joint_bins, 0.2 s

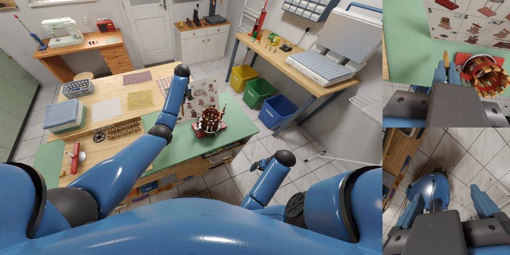R joints 40 -9 121 0 -112 -20, 300 -400 950, 0 0 -100, -34 -94 0, 94. L joints -16 49 67 -7 -109 34, 686 65 1125, 13 7 -99, 35 -94 -2, 9. Torso joints 790. Base. Camera 101 1 1704, 56 1 -83, 1 -100 0

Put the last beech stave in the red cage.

128 128 128 128 128 128 255 112 136 117 133 137 108 0 128 128 128 128
